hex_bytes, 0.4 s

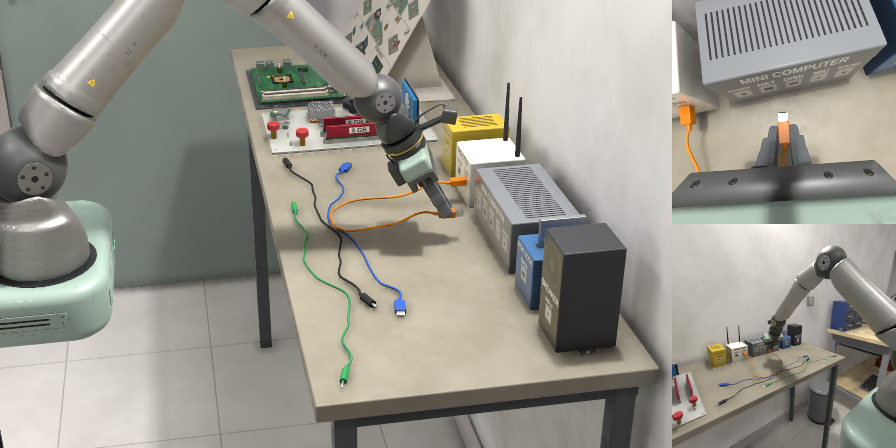R 164 831 1660, 49 87 1, 2 0 -100, 14. Base. Camera 893, -1 46 89, 100 2 0

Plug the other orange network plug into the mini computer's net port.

88078E8B28977FB6CBFFF800800800
